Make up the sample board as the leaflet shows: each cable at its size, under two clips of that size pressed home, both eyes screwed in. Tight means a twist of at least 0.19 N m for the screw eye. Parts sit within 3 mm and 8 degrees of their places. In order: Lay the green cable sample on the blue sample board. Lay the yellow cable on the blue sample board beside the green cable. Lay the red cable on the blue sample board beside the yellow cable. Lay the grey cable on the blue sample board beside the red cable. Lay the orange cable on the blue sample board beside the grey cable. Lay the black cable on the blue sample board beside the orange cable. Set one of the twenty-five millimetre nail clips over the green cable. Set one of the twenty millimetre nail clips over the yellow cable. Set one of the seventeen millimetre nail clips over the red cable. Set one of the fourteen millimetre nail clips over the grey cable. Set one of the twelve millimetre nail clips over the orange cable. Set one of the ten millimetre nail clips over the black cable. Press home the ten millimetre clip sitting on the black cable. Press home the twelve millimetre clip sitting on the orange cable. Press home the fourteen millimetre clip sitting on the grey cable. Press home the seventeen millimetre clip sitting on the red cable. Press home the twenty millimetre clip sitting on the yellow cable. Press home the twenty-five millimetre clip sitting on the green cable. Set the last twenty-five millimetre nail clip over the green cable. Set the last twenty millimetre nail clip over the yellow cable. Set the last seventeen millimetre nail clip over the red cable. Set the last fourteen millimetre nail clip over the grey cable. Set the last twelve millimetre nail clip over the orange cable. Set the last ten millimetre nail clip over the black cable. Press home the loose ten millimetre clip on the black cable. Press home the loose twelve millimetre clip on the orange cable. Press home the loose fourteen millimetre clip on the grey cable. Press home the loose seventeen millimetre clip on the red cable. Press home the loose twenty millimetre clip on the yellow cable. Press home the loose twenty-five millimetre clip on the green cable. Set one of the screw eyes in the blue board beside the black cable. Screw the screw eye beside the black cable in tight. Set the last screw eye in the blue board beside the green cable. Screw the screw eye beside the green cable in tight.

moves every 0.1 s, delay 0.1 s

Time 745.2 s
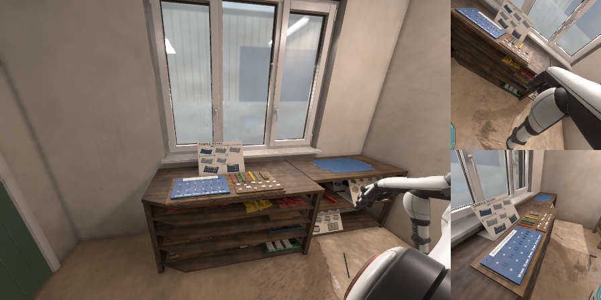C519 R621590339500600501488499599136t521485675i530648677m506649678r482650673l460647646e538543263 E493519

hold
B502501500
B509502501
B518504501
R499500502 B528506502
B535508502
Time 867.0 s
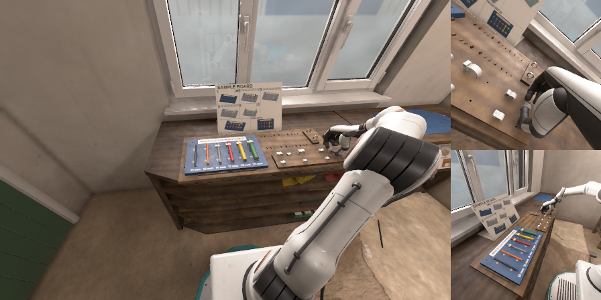C542 R638637404500600499486501599007t524546655i525587657m509562605r486557594l470555584e574552303 E493542

R499499499
hold
Rt500502500i500498500
Rt500505500i500495500
hold
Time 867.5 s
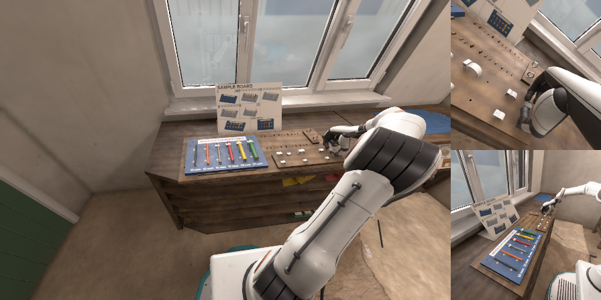C542 R638637404500600500486500599004t524548655i525585657m509562605r486557594l470555584e574552303 E493542

Rt500504500i501495500
Rt500503500i501495500
Rt500499499i500499499
Rt500501498i500497498m500500498r500500498l501500499
Rt501504497i501495497m500499495r500500496l501501496
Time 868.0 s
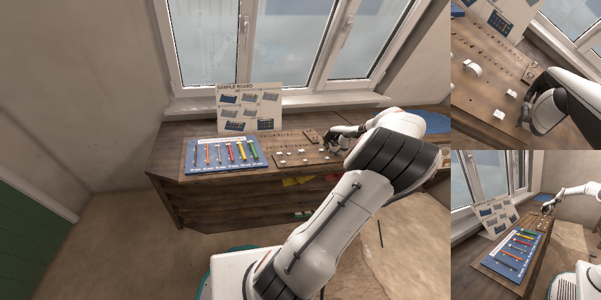C542 R638637404500600500486500599000t524550655i526581657m509562605r486557594l470555584e574552303 E493542

Rt501506497i501494497r500500496
Rt501507498m500500495r500500496l501501496
Ri501494498m500500495r500500496l501501497
Rr500500496l501501497
Ri501494497m500500496r500501496l500501497
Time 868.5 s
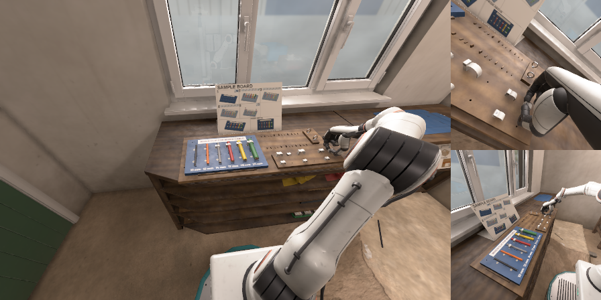C542 R638637404500600500486501599000t525552654i526581657m509561597r486557587l470557578e574552303 E493542

Rm500500496r500501496l500501497
R499493499
R499484500m500500496r499501496l500501497
R497473500
R492466499m500501497r499501497l500501498
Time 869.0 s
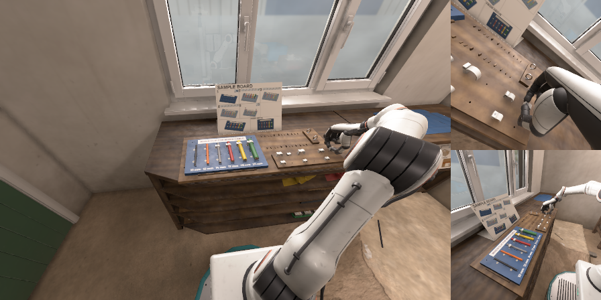C542 R638631404500600500486500599000t525552654i526580657m509562591r486559582l469559574e573551302 E493542

R477472500
R459485501m500502498r500502498l500501499
R448495501
R446497500
R446498500
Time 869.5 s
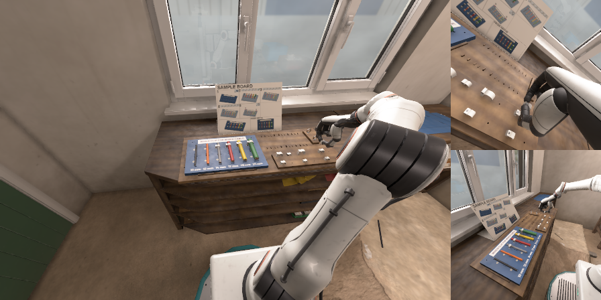C542 R616623404500600500486500599000t525552654i526580657m509564589r486560579l469560572e559542295 E493542

R447499501
R447499501
R446499501
R447499501
R447499500
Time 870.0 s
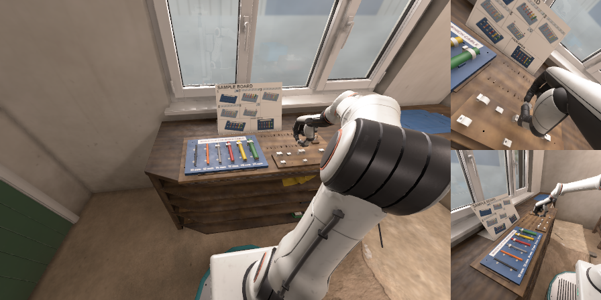C542 R587623405501600500486501599000t525552654i526580657m509564589r486560579l469560572e546537286 E493542

R446499500
R448499501
R447499501
R447499501
R447499501
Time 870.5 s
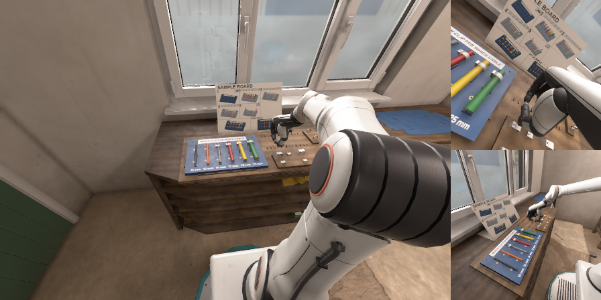C542 R558623405501600499486501599000t525552654i526580657m509564589r486560579l469560572e538535277 E493542

R447499501
R447499501
R447500501
R447499501
R447498501501500500500
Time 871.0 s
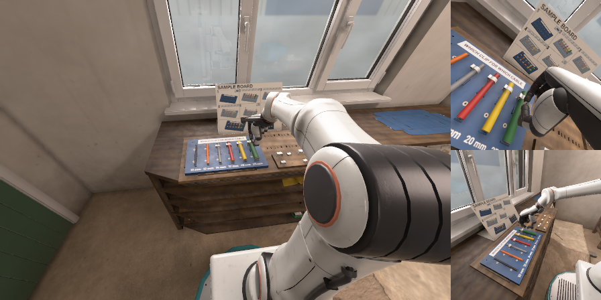C542 R528623406501600499486501599000t525552654i526580657m509564589r486560579l469560572e536535274 E493542

R448499501
R447500501
R447500501
R448499501
R448499501
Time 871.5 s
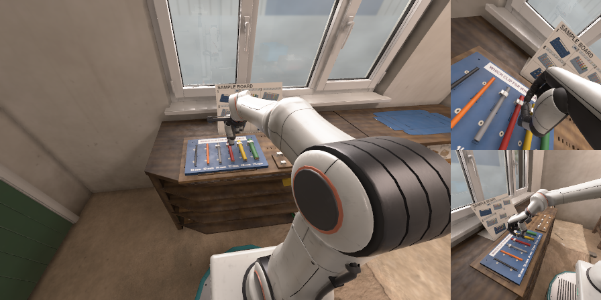C542 R499623406501600500486501599000t525552654i526580657m509564589r486560579l469560572e533535277 E493542

R448499501
R449502501
R453505500
R468512500
R486518500
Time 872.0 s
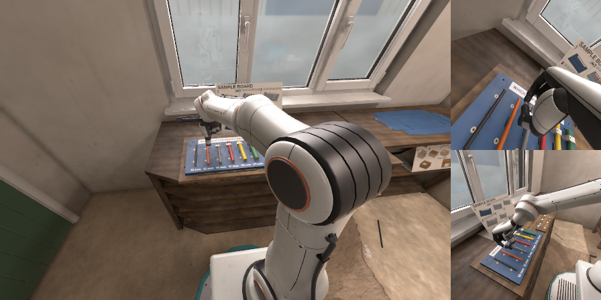C542 R473626406501600499486501599000t525552654i526580657m509564589r486560579l469560572e527537285 E493542

R497514499
R501505499
hold
hold
hold
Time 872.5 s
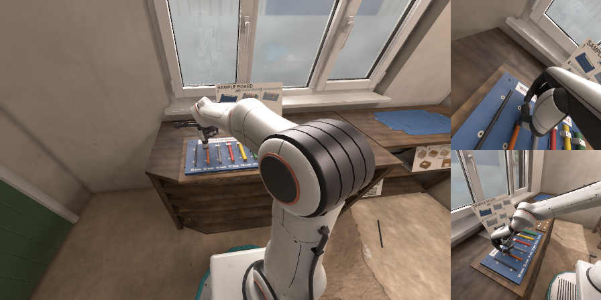C542 R472630407500600500486500599000t525552654i526580657m509564589r486560579l469560572e527537286 E493542

hold
R502499499
R503499499
hold
hold
R500505499501501500500
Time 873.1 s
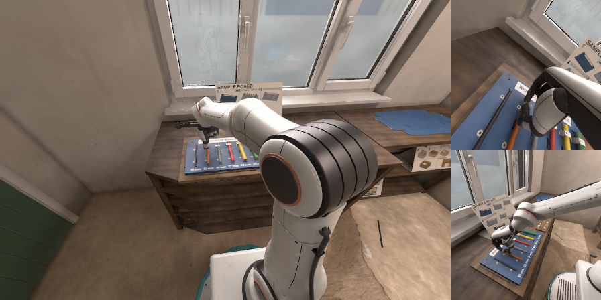C542 R473630406500600500486500599000t525552654i526580657m509564589r486560579l469560572e527537286 E493542

R499510499501502500500
R499509499500502500500
R500504499
R501502499
R501503499
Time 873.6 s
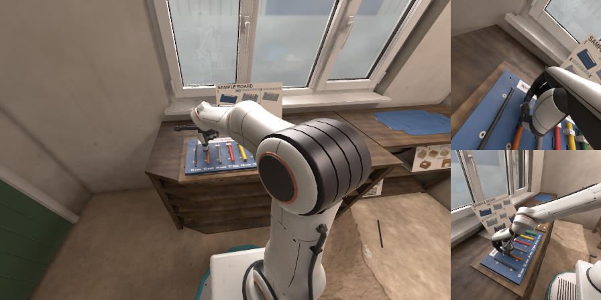C542 R472634406500600500489500599000t525552654i526580657m509564589r486560579l469560572e526537287 E493542

R501503499
R501503500
hold
R501500499
hold
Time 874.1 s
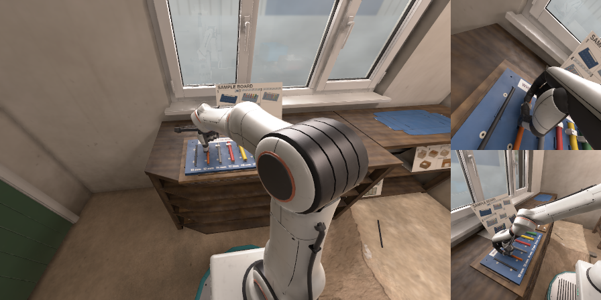C542 R472635406500600500489500599000t525552654i526580657m509564589r486560579l469560572e526537287 E493542

hold
Rt501504498i501495497
Rt500501499i500498499
Rt500499500i500501500
Rt500499500
Rt500498500i500502500
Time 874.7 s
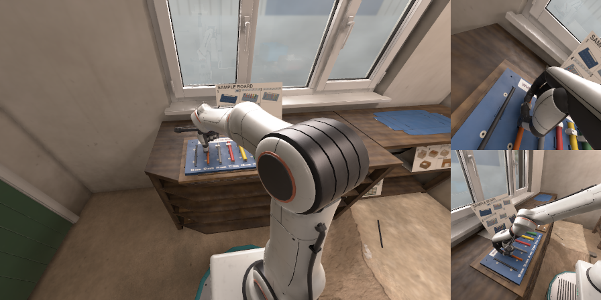C542 R472635406500600500489500599001t525550654i526581657m509564589r486560579l469560572e526537287 E493542

Rt500498500i500503500
Rt500496500i499504500
Rt500498500i499504500m500499503r500499502l500499502
Rm500499507r500496504l500500504
Ri500501500m500499508
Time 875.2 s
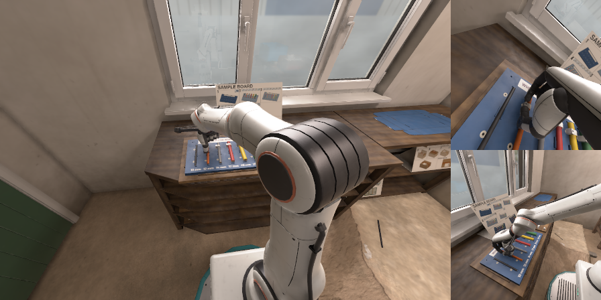C542 R472635406500600500489500599006t525547654i525586657m509563590r486560580l469559573e526537287 E493542

R501498500m500499505r500498503l500499502
R501492500r500500502l500499501
R503484499m500500503r500501505l500499502
R512480498m500499504r500501505l502497504
R525480496m500499505r500500506l501499504
